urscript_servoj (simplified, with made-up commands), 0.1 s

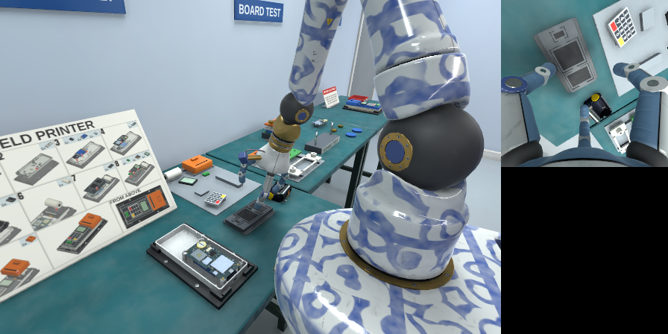R joints 47 27 4 140 102 10 -74, 359 -210 78, 33 -3 -94, 32 -94 14, 95, tips 0 -56 146, 48 28 146, -48 28 146. Torso joints 578. Base. Camera 149 385 469, 33 -83 -45, -93 -38 2
servoj([0.8232, 0.4754, 0.0754, 2.4357, 1.7736, 0.1763, -1.2981])
rq_move(84)
set_thumb([0.000, -0.056, 0.146])
set_index([0.048, 0.028, 0.146])
set_middle([-0.048, 0.028, 0.146])
set_torso([0.578])
set_base([0.000, 0.000, 0.0000])

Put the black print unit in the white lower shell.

servoj([0.9370, 0.5070, -0.0204, 2.3846, 1.7110, 0.3211, -1.4328])
rq_move(83)
set_index([0.049, 0.028, 0.146])
set_base([0.000, 0.000, -0.0001])
